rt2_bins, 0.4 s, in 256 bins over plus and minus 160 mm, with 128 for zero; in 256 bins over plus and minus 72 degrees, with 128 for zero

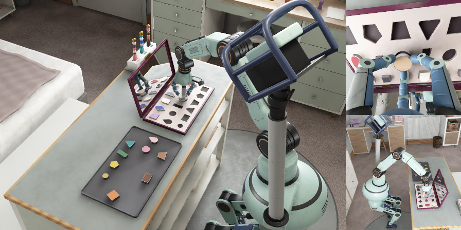R 459 -250 39, 1 -1 -100, 57 82 0, 37, tips 0 -27 146, 22 13 146, -23 13 146. Base. Camera -97 1076 1272, 30 -66 -69, -90 -44 2

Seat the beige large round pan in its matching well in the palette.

0 128 128 120 128 128 128 216 128 128 128 128 128 128 128 128 128 128 128 128
